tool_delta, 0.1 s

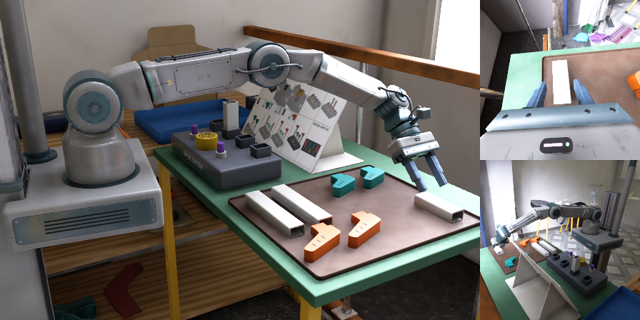R 441 494 1091, 33 71 -62, -89 0 -46, 54. Base. Camera 560, -1 36 93, 100 2 0

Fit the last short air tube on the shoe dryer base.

R492500507500501500500
